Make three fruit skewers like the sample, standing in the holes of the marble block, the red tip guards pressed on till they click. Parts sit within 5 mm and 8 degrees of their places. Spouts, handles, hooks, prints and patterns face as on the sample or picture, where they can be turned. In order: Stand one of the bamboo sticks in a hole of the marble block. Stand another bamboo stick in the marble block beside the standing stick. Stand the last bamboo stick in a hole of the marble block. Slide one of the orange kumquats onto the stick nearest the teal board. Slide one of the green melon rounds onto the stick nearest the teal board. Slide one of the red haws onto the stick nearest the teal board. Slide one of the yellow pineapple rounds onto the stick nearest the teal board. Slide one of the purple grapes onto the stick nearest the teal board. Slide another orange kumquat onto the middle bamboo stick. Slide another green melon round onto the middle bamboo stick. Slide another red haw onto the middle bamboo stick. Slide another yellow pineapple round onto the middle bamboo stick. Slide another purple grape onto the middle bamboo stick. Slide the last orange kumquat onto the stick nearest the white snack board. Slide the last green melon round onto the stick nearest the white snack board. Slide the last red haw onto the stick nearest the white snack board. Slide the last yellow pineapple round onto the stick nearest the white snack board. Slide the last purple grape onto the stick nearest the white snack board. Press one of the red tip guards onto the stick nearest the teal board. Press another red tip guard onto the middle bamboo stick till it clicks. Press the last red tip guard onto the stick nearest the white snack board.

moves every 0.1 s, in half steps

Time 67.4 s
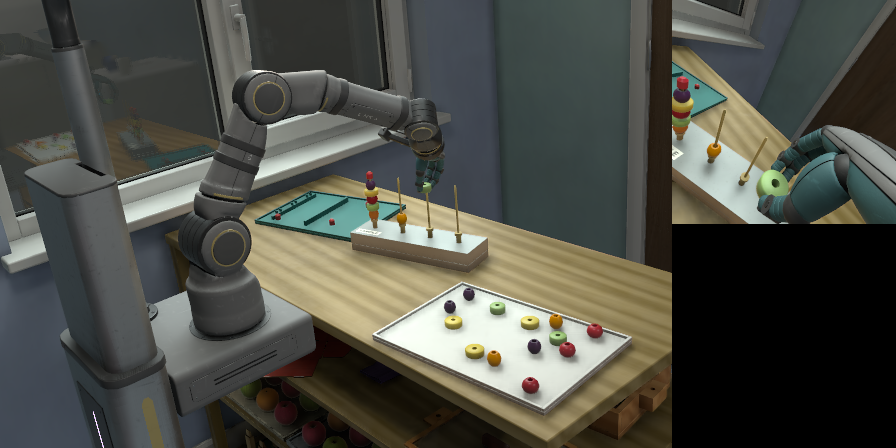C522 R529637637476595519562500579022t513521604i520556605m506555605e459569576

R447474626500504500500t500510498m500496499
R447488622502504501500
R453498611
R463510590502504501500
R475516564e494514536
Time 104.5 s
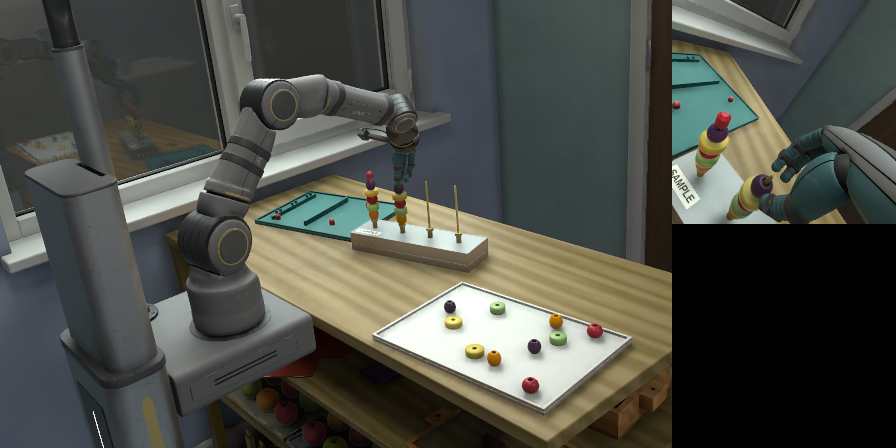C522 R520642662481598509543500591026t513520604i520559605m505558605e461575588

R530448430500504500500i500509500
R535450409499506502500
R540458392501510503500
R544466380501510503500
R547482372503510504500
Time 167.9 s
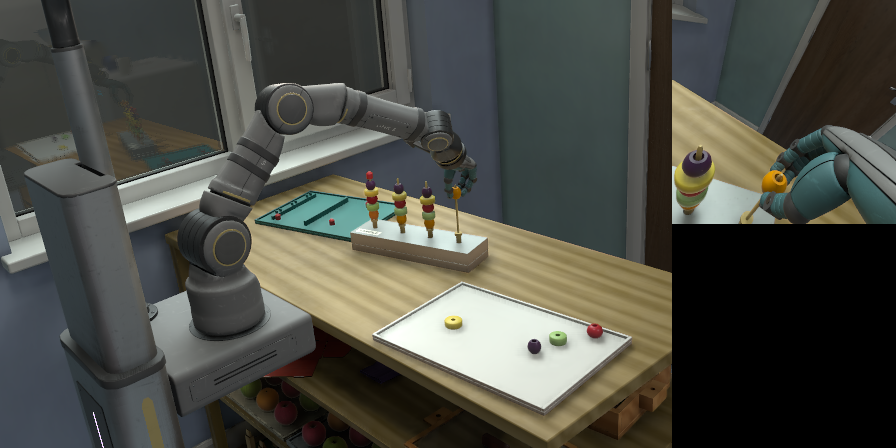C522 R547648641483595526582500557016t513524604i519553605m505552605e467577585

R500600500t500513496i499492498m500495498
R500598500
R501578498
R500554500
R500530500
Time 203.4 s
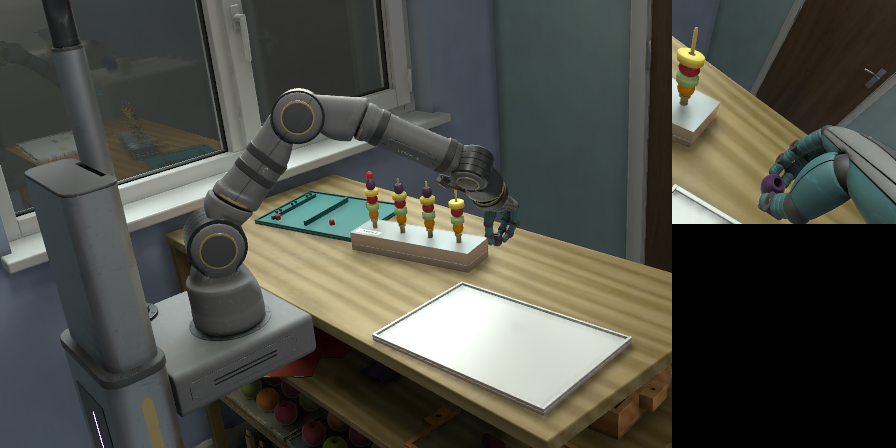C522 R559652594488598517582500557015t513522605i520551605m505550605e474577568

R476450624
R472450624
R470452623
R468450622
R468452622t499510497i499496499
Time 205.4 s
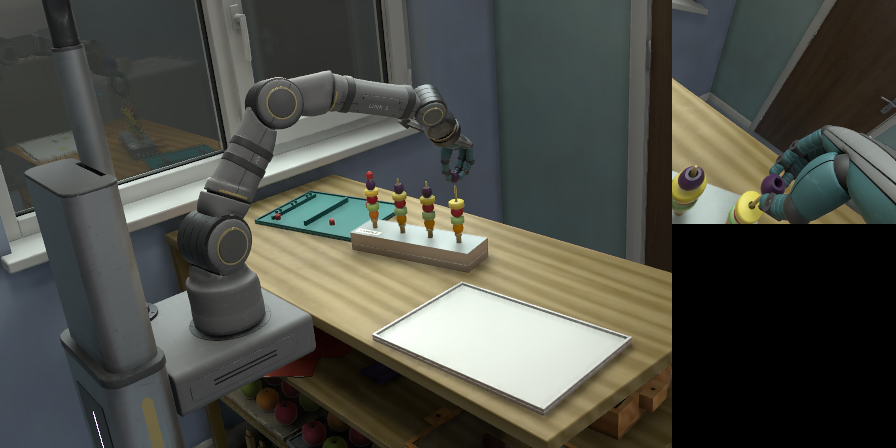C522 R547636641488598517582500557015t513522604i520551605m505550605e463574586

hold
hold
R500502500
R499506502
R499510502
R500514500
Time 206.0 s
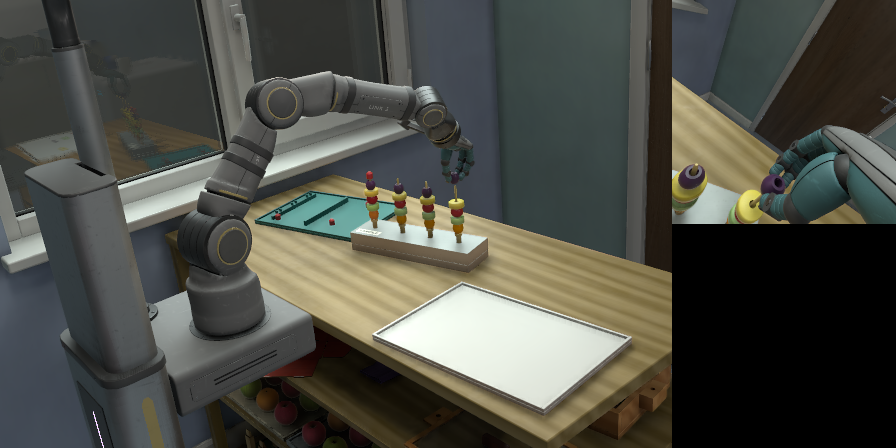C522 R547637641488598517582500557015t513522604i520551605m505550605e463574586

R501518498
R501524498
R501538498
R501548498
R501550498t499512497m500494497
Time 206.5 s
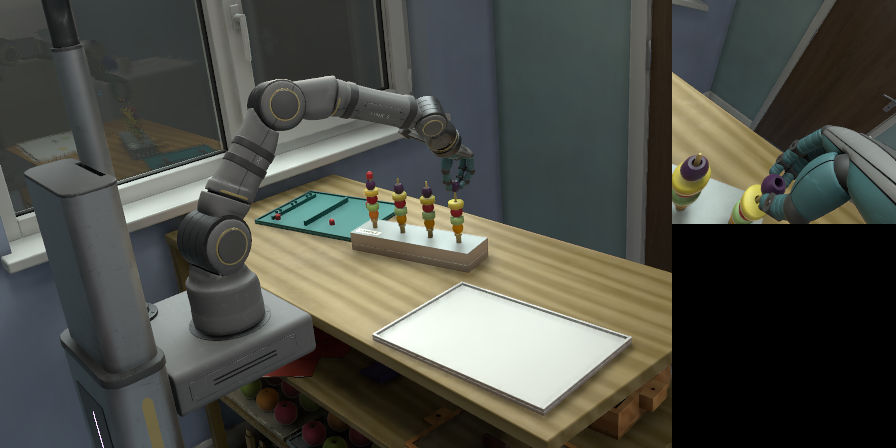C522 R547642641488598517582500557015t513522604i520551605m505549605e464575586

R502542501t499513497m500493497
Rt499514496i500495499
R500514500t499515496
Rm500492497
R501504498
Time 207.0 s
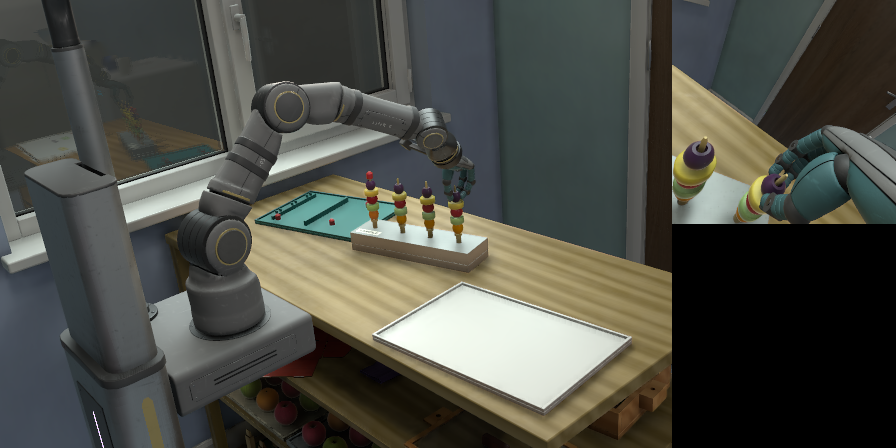C522 R547647641488598517582500557015t512523604i520551605m505549605e465576586

hold
Rt500511497i499496499m500494497
R500502500t500504499i500499499m500498499
R500498500t500499500i500501500m500501500
R500496500t500499500i500502500m500501500
R501492498t500499500i500502500m500502500
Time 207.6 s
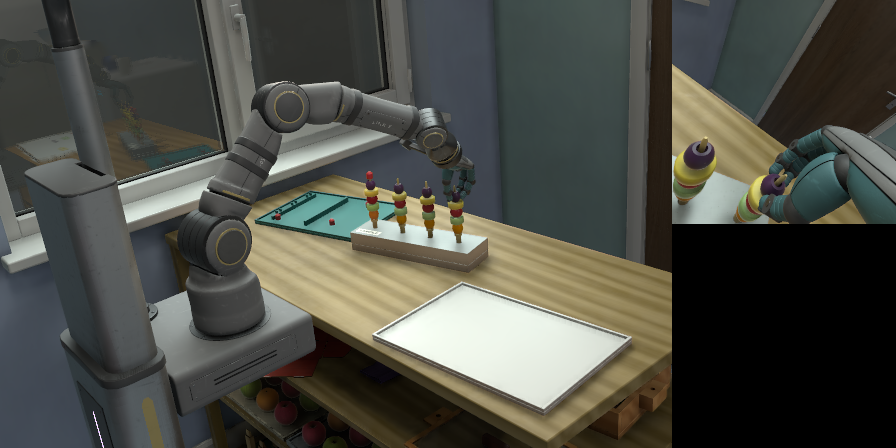C522 R547647641488598517582500557018t513521604i521552605m505551605e465576586

R505482496t500498500i500503500m500502500
R506468494t500495500i500507500m500507500
R501450494t500494500i500509500m500510500
R494438499500498500500t500497500
R484428507499490497500
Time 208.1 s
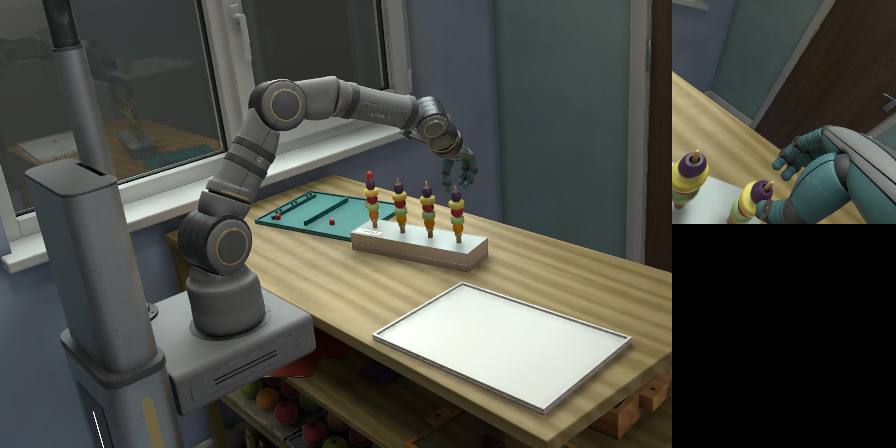C522 R548642640488598517582500557031t513516604i521560605m505559605e464575585

R478428515497482496500
R475436516497480496500
R478450515497482498500
R485470510498488499500
hold
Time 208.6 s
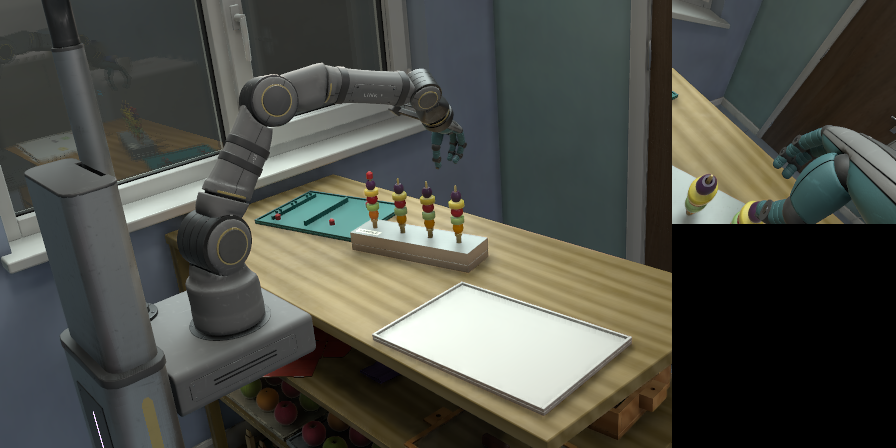C522 R543628643488598514574499567034t512516604i521562605m505562605e461572584

hold
hold
B500501500
B500507500
B500519500
B500533500
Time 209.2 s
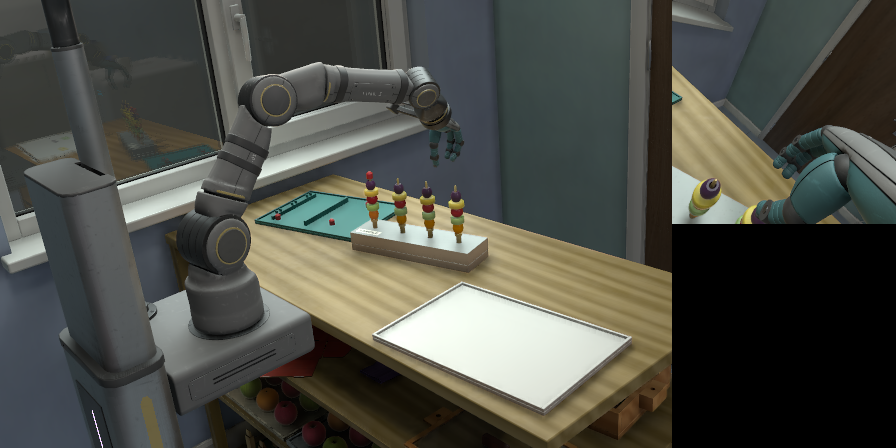C522 R542627645488598514574499567034t512516604i521562605m505562605e459572586

B500546500
B500557500
B500564501
B500568501
B500568501
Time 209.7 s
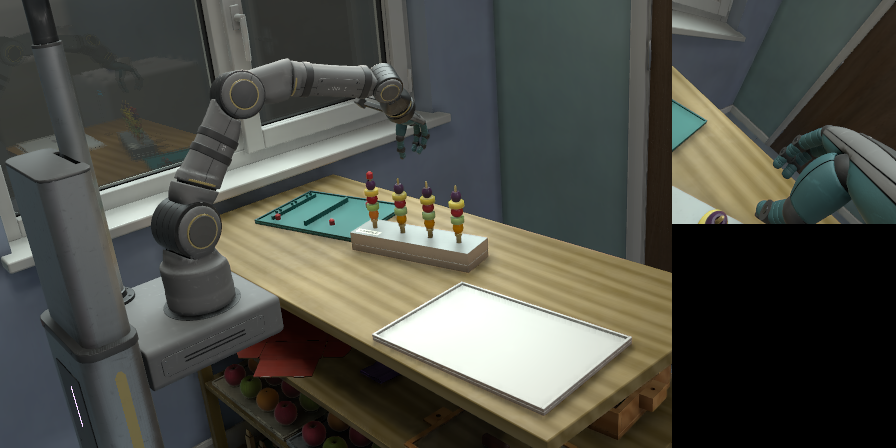C522 R524627668488598514574499568034t512516604i521562605m505562605e442572608

B500565500
B500559500
B500550500
B500538500
B500524500
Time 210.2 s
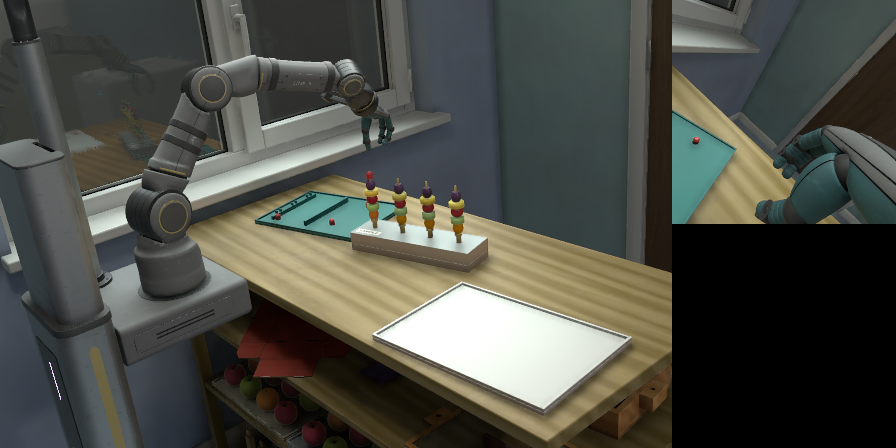C522 R507627690488598514574499568034t512516604i521562605m505562605e425572630

hold
hold
hold
hold
hold
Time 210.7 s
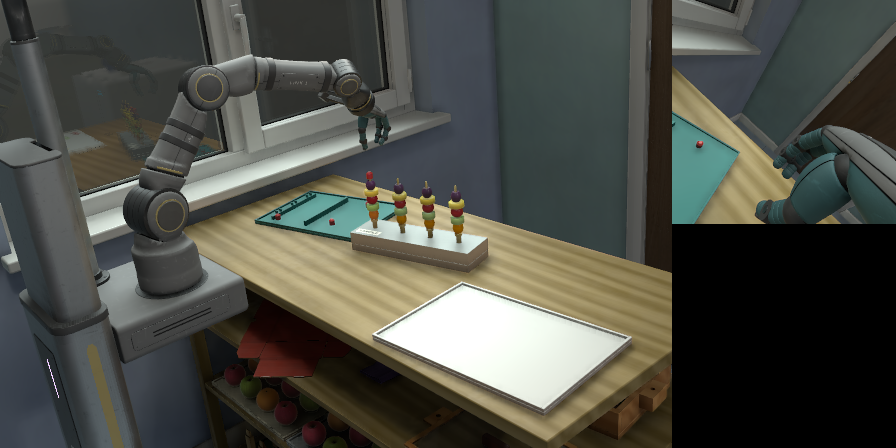C522 R506627691488598514574499568034t512516604i521562605m505562605e424572632

hold
hold
R493510505500496500500
R483524514498490499500
R467546525499480497500
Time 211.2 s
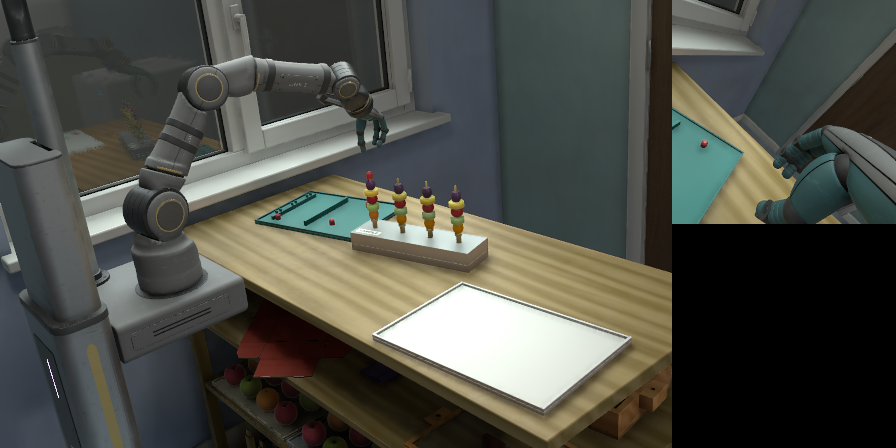C522 R504630693488598513572499570034t512516604i521562605m505562605e424572632

R455564535497474496500
R441580543496466495500
R436590549496462495500
R431598553497460494500
R429600552497460494500
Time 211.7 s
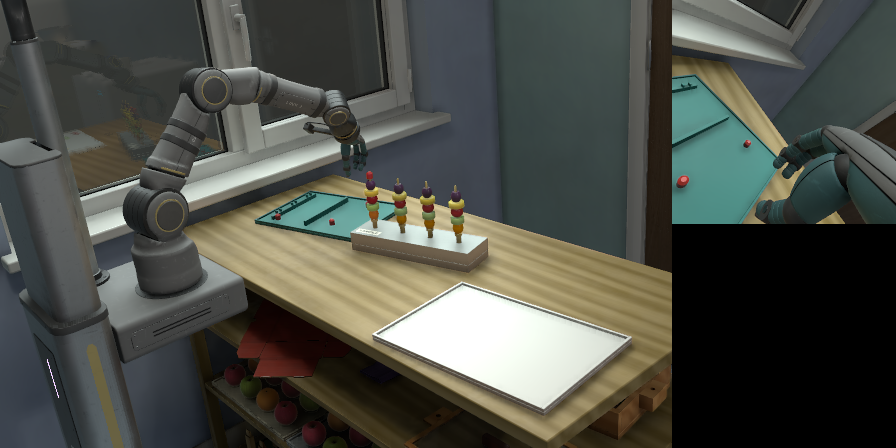C522 R491648703489599508551499586034t512516604i521562605m505562605e425574634

R429600552497460494500
R430600550496458495500
R440598546496460495500
R448590540497464496500
R462576527497472496500
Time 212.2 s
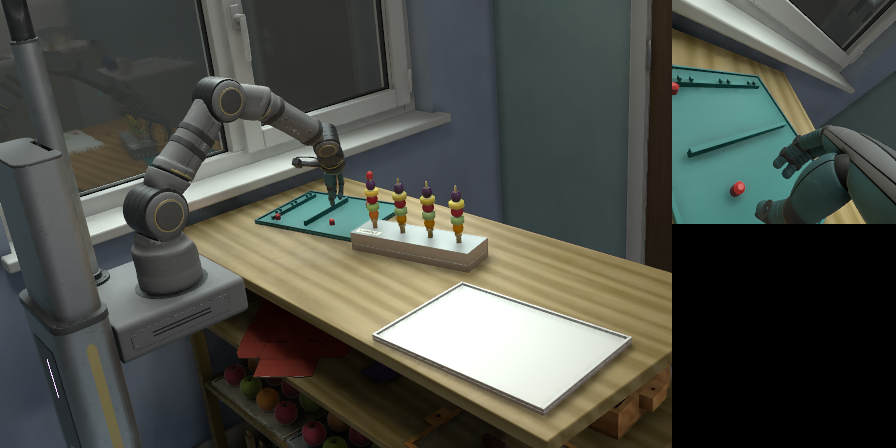C522 R478669712492600502524500597034t512516604i521562605m505562605e429580639

R475558516499480497500
R489534508
R496516503
hold
hold
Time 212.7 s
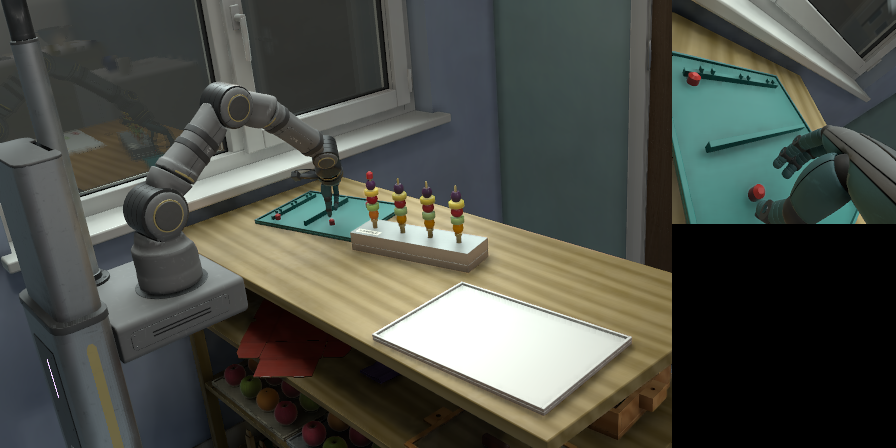C522 R476675714493600501518500598034t512516604i521562605m505562605e432584641

hold
R500514500t500504500i499498500m500497500
R498530499500498500500t500506500i499495500m500495500
R498540499
R499534497t500505500i500496500m500495500
R500522500t500504500i500496500m500495500
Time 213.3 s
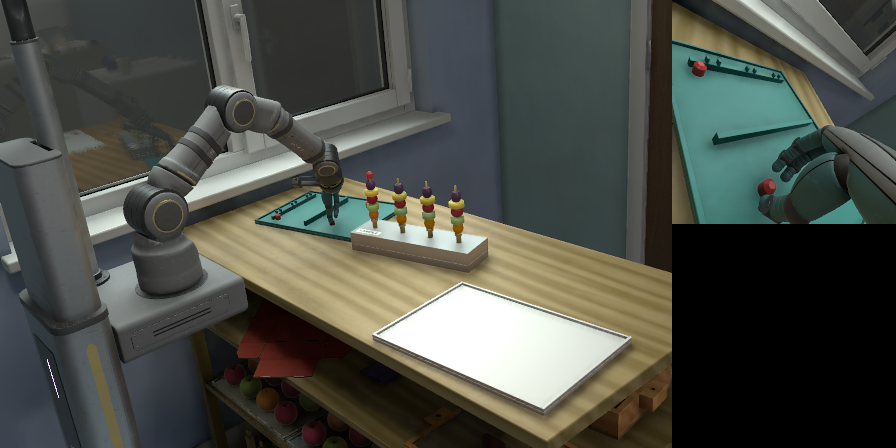C522 R475680714493600501517500599023t513522604i520558605m505557605e435587641

R500512500t500504500i500496500m500495500
Rt500504500i500496500m500495500
R501502498t500504500i500495500m500495500
Rt500504500i500496500m500495500
Rt500504500i500495500m500495500
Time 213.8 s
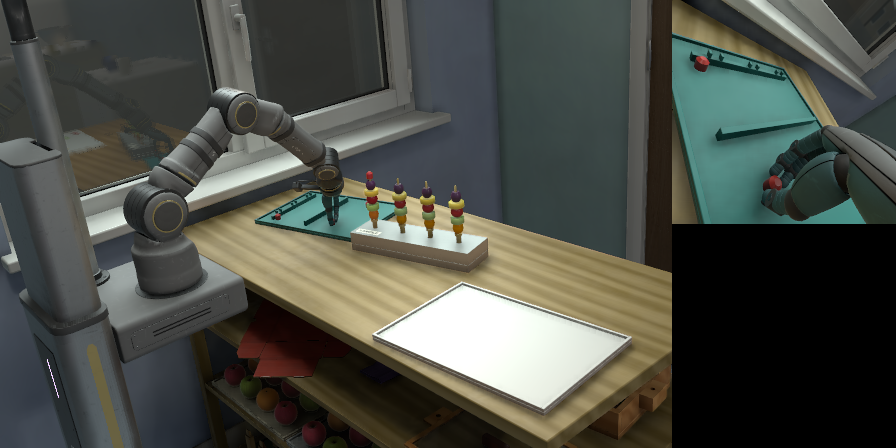C522 R475682714493600501517500599011t513527605i520551605m505550605e435587641

Rt500499500i500495500m500495500
Rt500505498i500498499m500498498
Rt501511496i499497498m500497497
R501498498t502517495i499496498m500496497
R501484498t501514495i499495498
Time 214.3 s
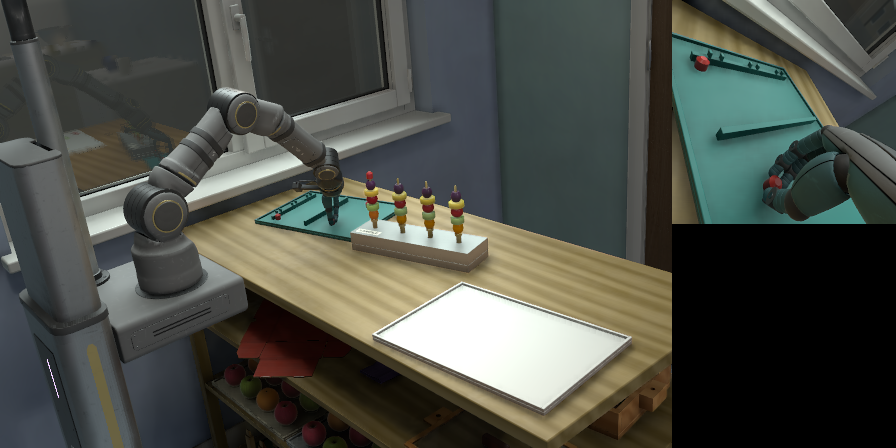C522 R475682714493600501517500599007t513529604i520550605m505548605e435587641

R501466498i499494498m500494498e481482501
R508446491t501512496i499493497
R515432481t501511496
R528420467500502500500m499494497
R536414456500504500500
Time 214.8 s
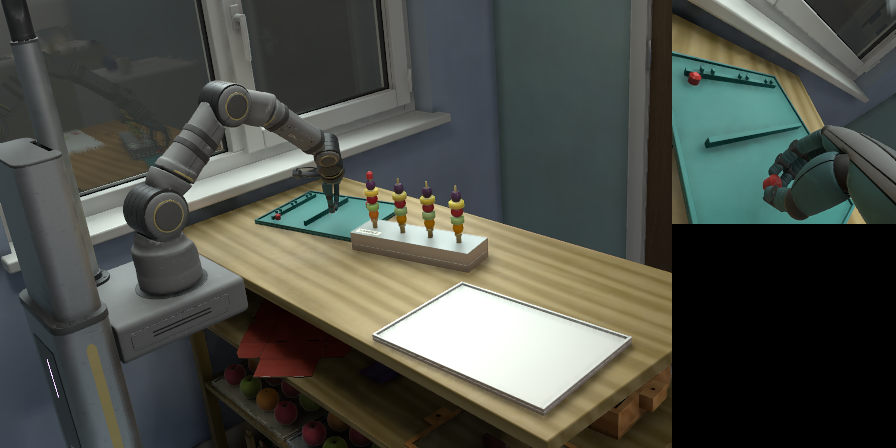C522 R477671711493600501517500598007t513530604i521550605m505548605e431582639

R545406449500506500500
R549400441500506500500
R554396436500506500500
R556398433500506500500
R561404429500506500500
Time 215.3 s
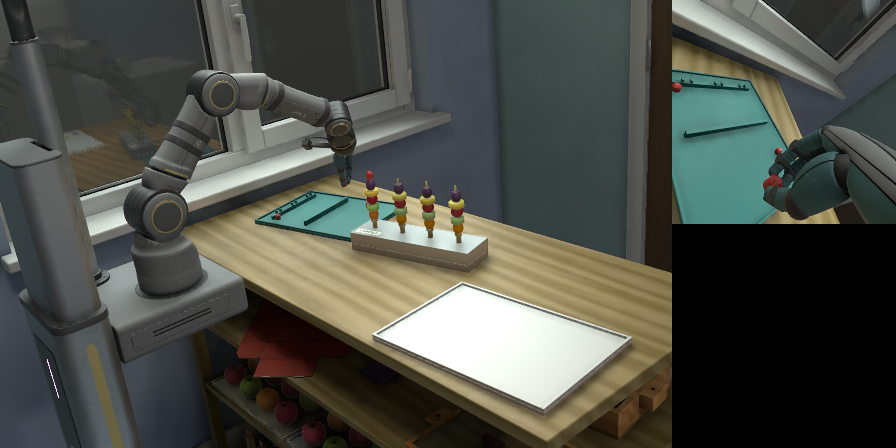C522 R488650699493600502522500598006t513530604i521550605m505548605e428575632

R563412425500506500500
R568422419499506502500
R574434413499506502500
R580452407499506502500
R582472404500506500500
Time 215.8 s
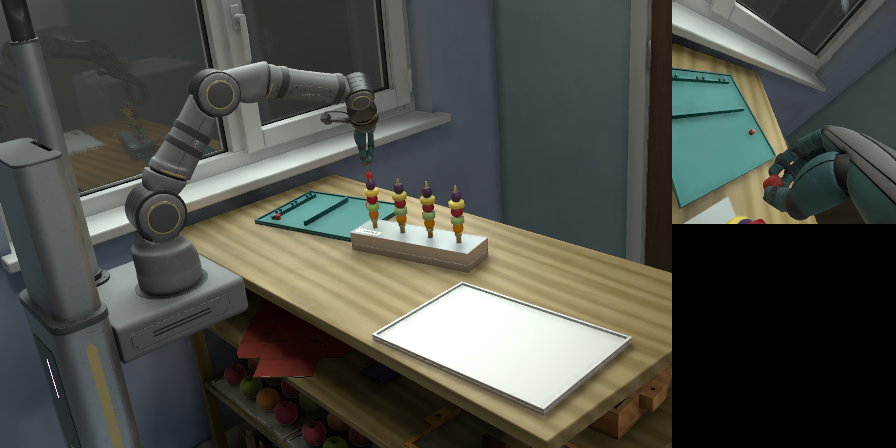C522 R503634682493600502526500597006t513530604i521550605m505548605e431574626

R578490406500506500500
R570502416500506500500
R556510433
R541516452500504500500
R524512474
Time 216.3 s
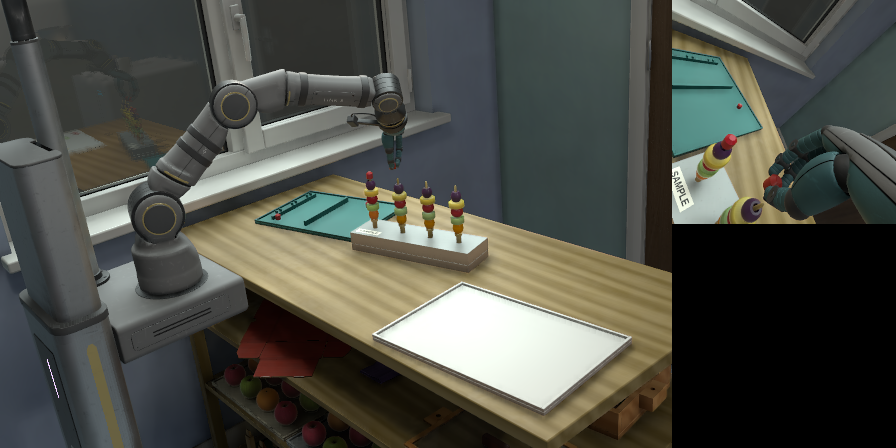C522 R517634665493600502530500596006t513530604i521550605m505548605e439580621

hold
hold
hold
R499506497504500497500
R499512497509500496500
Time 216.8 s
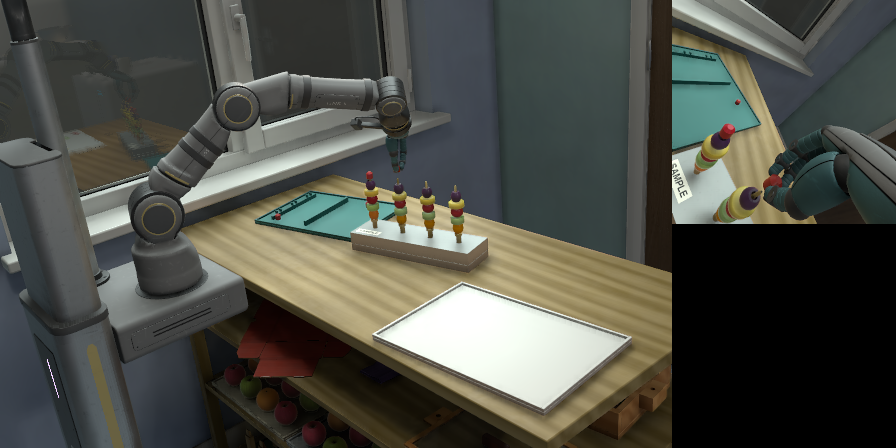C522 R518636664493600503530499595006t513530604i521550605m505548605e440581621

R498516495515500494500
R497516496515500494500
R499516497512500495500
R501516498
R502514501
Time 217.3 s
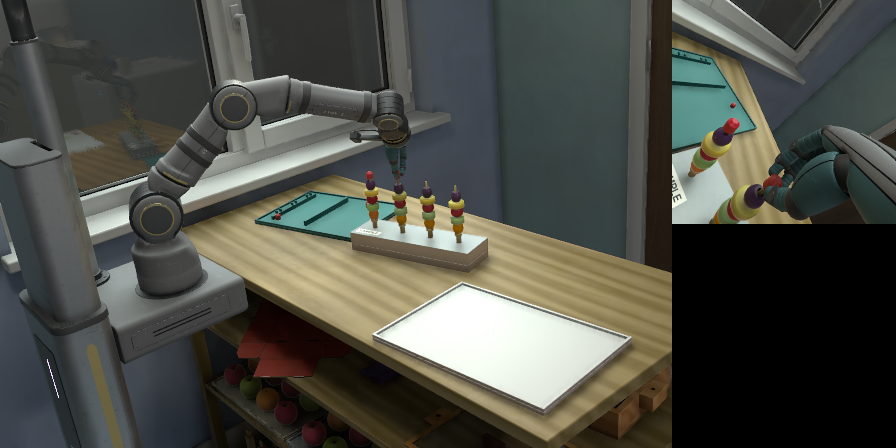C522 R518639664497599512530490595006t513530604i521550605m505548605e439579618

R500514500
R500514500i498492498e502504508
R500514500
R500514500
R500514500
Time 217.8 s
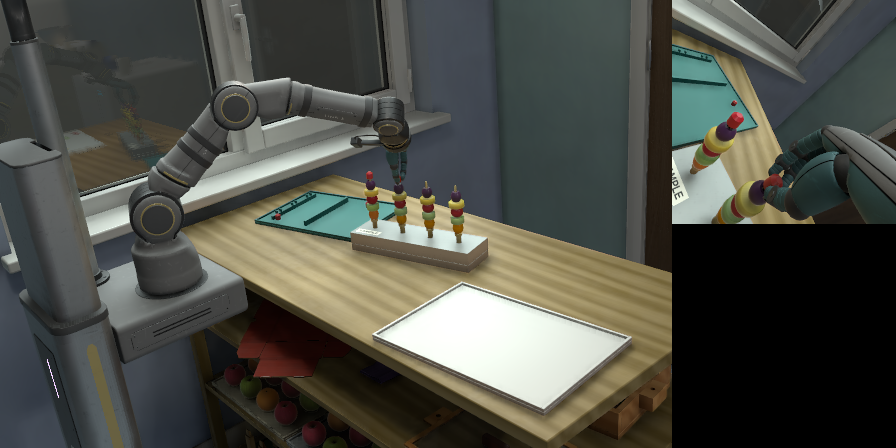C522 R518642664497599512530490595006t513530604i520550605m505547604e440580619

hold
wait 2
R502504501
R502498501t501510497i498491496m501497499
R502494501
R502492501
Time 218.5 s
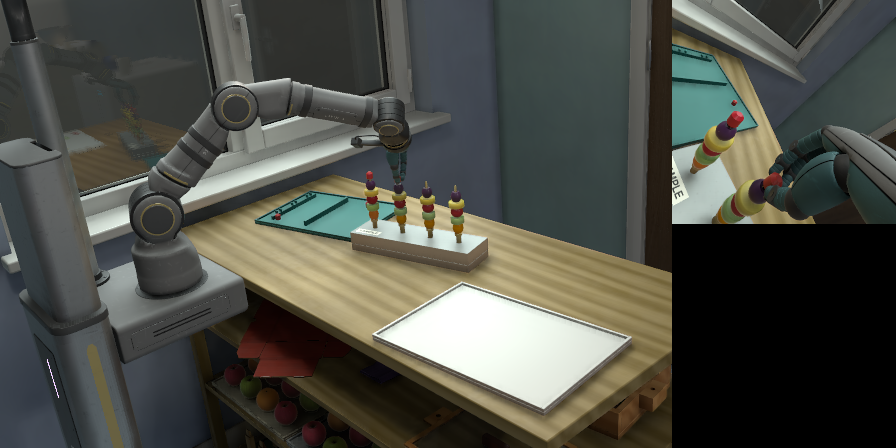C522 R518642664497599511530490595005t513530604i520551605m506546604e440580619

Rt501508497i498492497m500499499
R500494500t501506498i498493498
hold
Rm500499500
hold
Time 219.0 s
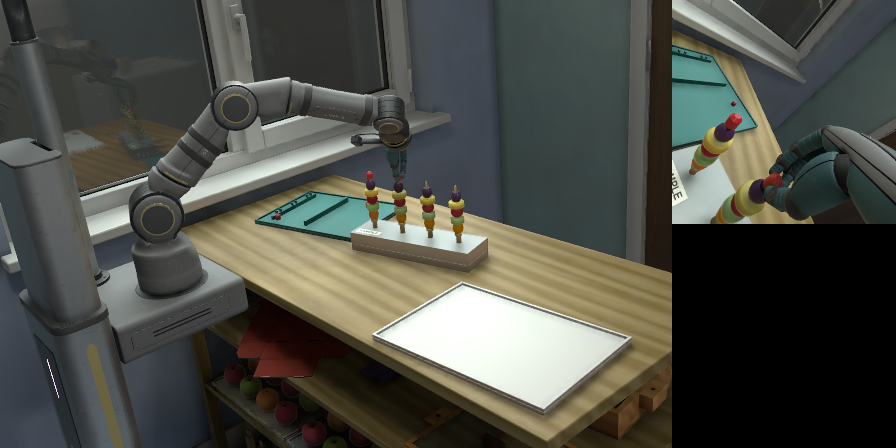C522 R518641664497599511530490595006t513530604i520551605m505546604e440580619

R500500500
R501506498
R501512498
hold
hold
Rt500508498i499492497
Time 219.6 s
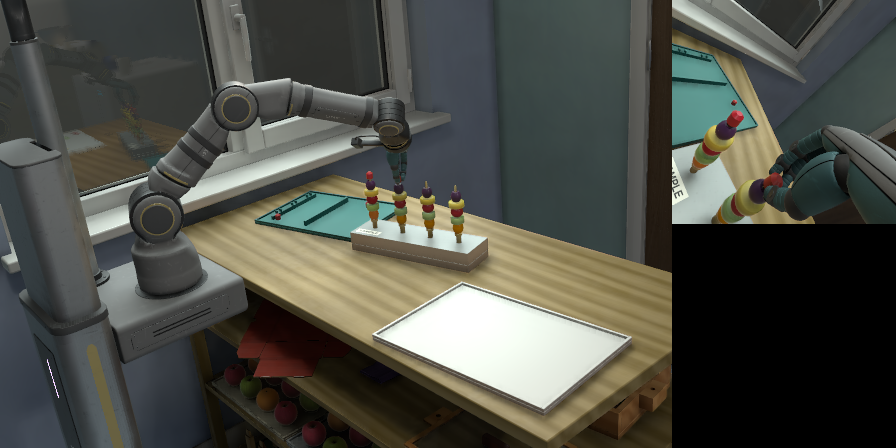C522 R518642663497599512530490595006t513530604i520551605m505546605e440580619

Rt500509497i499491497m500498499
Rt500511497
Rt501509497i499493497
R500502500t500503499i499497499m500499500
Rt500499500i499500500m500501500
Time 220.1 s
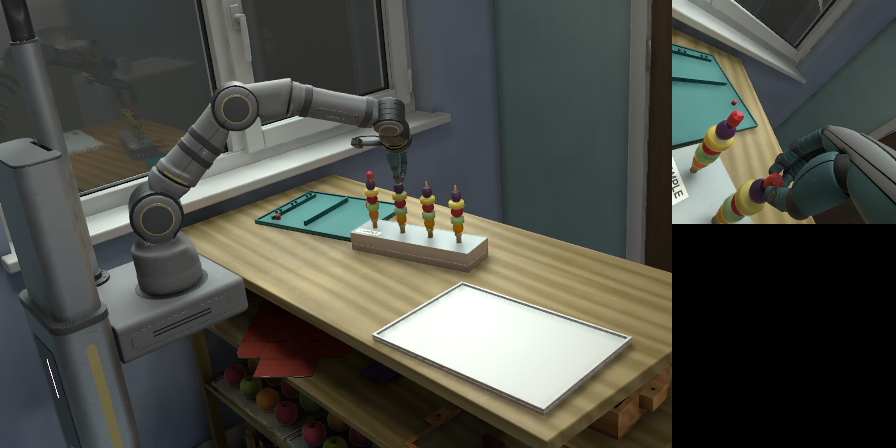C522 R518642663497599512530490595006t513530604i520551605m505546605e440580619

R500500500t500498500i499501500
Rt500498500i500502500m500502500
R500498500t500498500i500502500m500503500
R500494500t500495500i500505500m500508500
R500482500t500490501i500510500m500514501
R501468503i500508500
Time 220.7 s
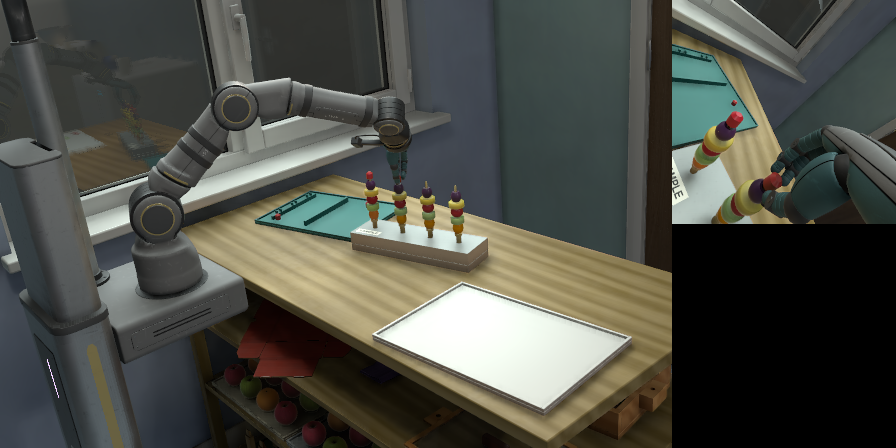C522 R518641663497599512530490595019t513524604i520557605m505554605e440580619

R497454517500502500500t500493501
R492448535499504502500
R482462568501510503500t500498500
R477486595503516504500
R472518615503520504500
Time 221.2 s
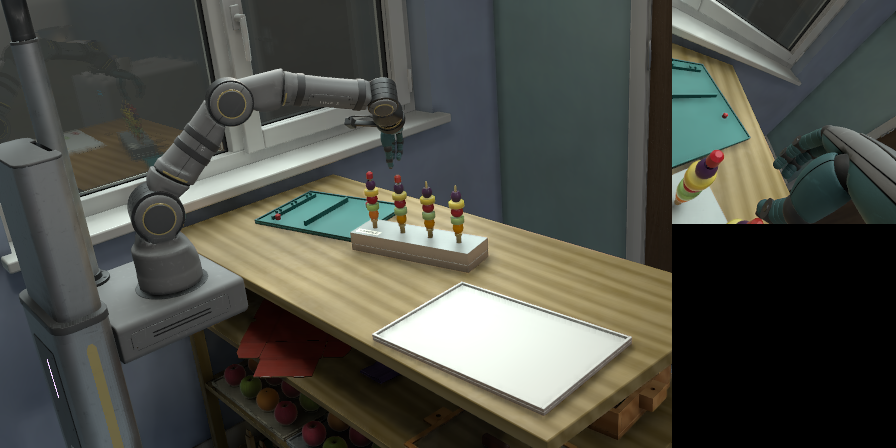C522 R516633673496599512535490593032t512517605i520562605m505562605e437578622

R472540620503522504500
R472556620503522504500
R471566617503524502500
R472570615503524502500
R471572612503524502500
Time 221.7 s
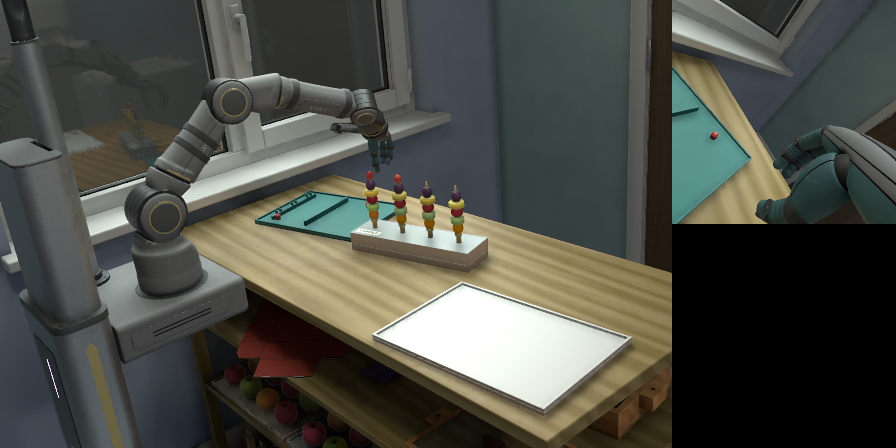C522 R510644699496599514550490586033t512517605i520562605m505562605e434580633

R472574611504524505500
R473576609504524505500
R475578610505524503500
R474580607503522502500
R476580599503522502500
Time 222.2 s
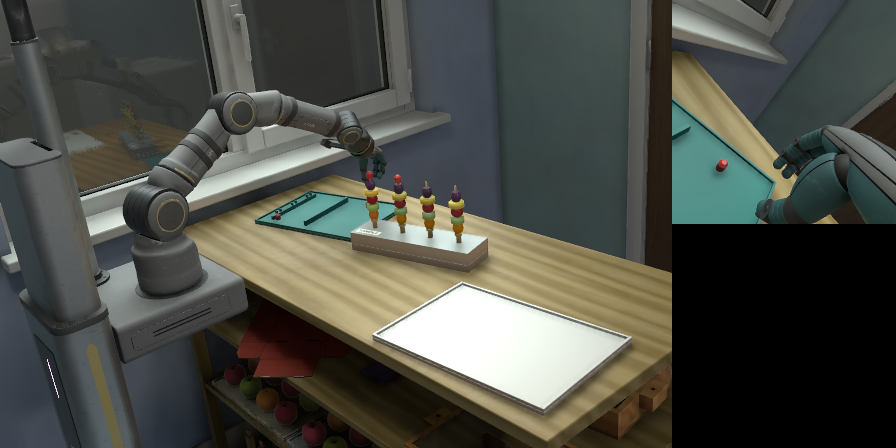C522 R504661722495598518565490576033t512517605i520562605m505562605e433591647

R479576587503520502500
R484566565502516501500
R489554544502512501500
R494534522
hold
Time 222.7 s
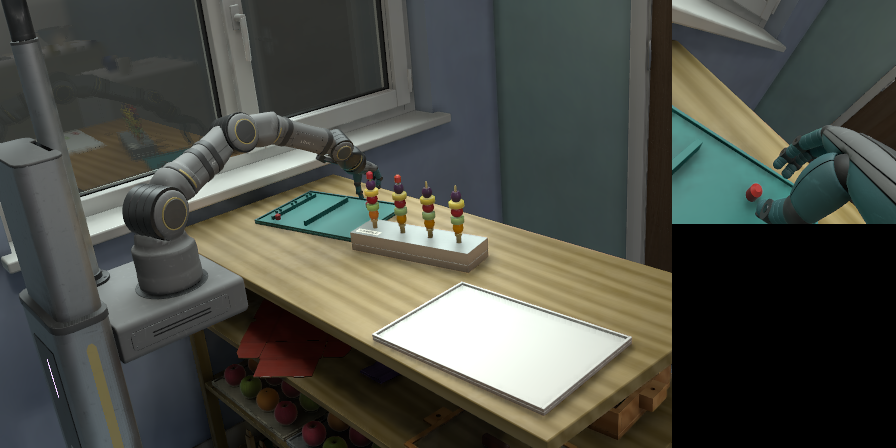C522 R500675736496598519573490568033t512517605i520562605m505562605e431605657

hold
hold
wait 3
R503498499
hold
hold
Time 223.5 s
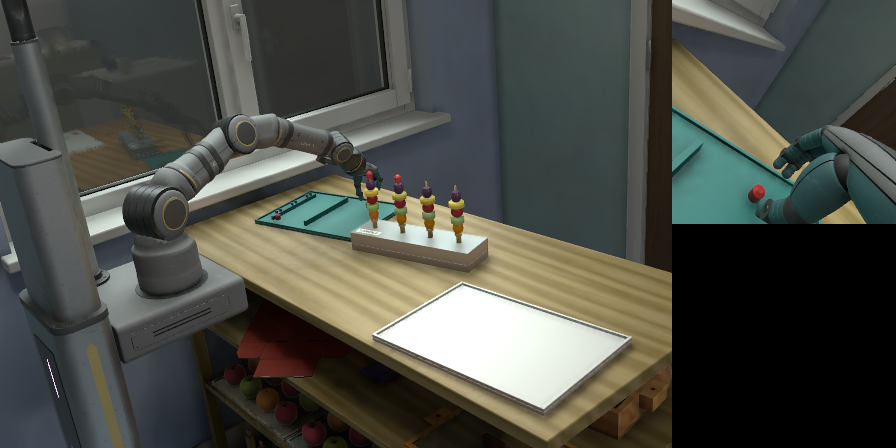C522 R500675737496598520573490567033t512517605i520562605m505562605e431605658

hold
R500516500t500503500i500498500m500498500
R501532503t500506500i500495500m500495500
R500540504m500495500
R500534504t500505500i500495500m500495500
R498522503t500505500i500495500m500495500
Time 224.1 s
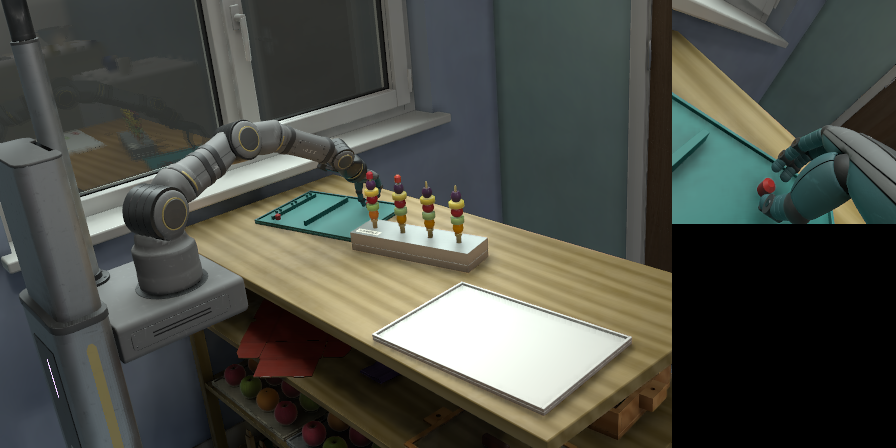C522 R500681737496598520573490567022t513522605i520557605m505557605e432609658

R499512502t500504500i500495500m500495500
Rt500505500i500495500m500495500
Rt500505500i500495500m500495500
Rt500505500i500495500m500495500
Rt500502500i500498500m500495500
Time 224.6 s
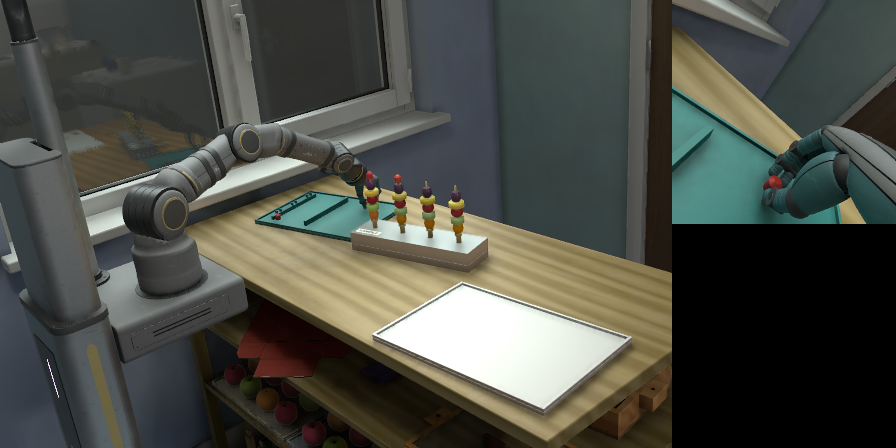C522 R500682738496598520573490567010t513528605i520551606m505550606e432610658

Rm500498499
Rt501508497i499496498m500498498
Rt501513496i499494498m500496498
R501496498t502517494i498492497m500494497
R501482498t501515495
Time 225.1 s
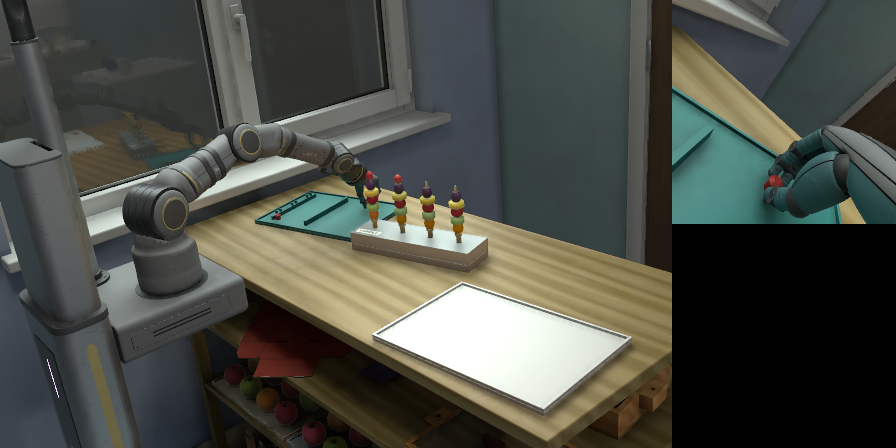C522 R500682738496598520573490567007t513530604i520550605m506549605e432610658

R503466495m499493497
R507448479500502500500
R515438458t502514495
R524432433500506500500e493426471
R532428415500510500500
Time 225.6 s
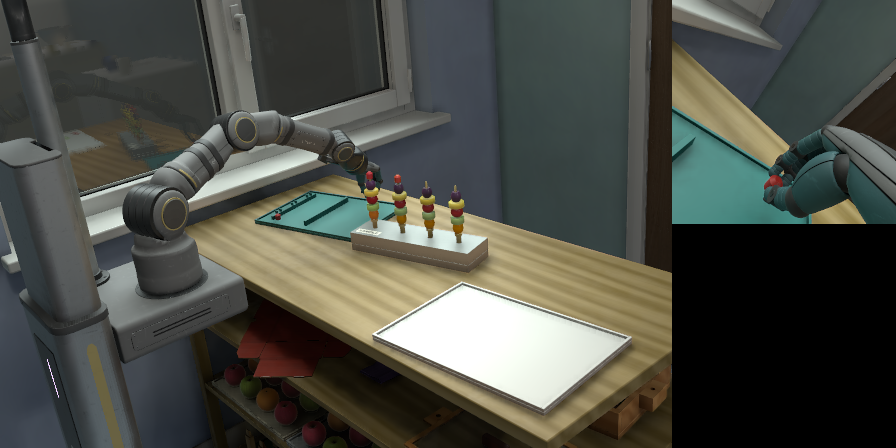C522 R502672732496598520574489566006t513530604i520550605m505548605e431601655

R537428402500514500500
R540426392500516500500
R539426389499516502500
R541426386499516502500
R541428386499516502500
